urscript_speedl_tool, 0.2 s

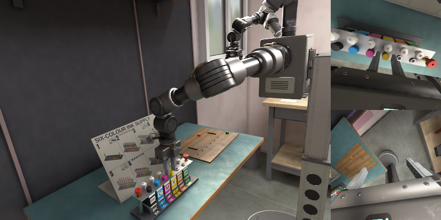R 481 175 1513, 0 100 0, 89 0 46, 110. L -27 486 756, 0 100 0, 67 0 74, 30. Base. Camera 606, -3 28 96, 100 10 0

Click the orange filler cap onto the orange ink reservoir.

speedl(in_tool([0.000, 0.000, 0.000, 0.00, 0.00, 0.00]), a=5) # right
rq_move(0) # right
speedl(in_tool([0.001, -0.001, -0.055, 0.00, 0.00, 0.00]), a=5) # left
rq_move(184) # left
set_base([0.000, 0.000, 0.00])
